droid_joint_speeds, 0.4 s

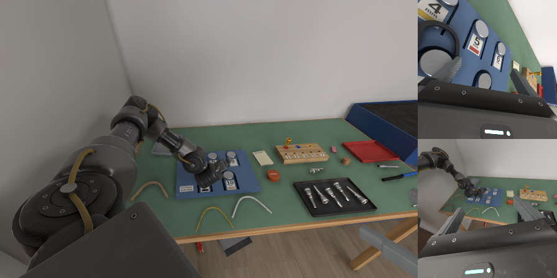R joints 114 46 -100 144 -19 -20 -72, 411 -25 1281, 32 88 -34, 95 -30 13, 110. L joints 80 59 -126 112 -12 -70 1, 549 462 921, 72 39 -57, 70 -43 58, 110. Torso joints 821. Camera 110 63 1531, 54 58 -60, 73 -68 0

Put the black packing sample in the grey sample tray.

[-0.01, 0.00, 0.00, -0.01, 0.01, 0.01, -0.02, 0.00, -0.26, -0.03, 0.95, -0.11, -1.89, 0.22, 1.02, 0.24, 0.002]
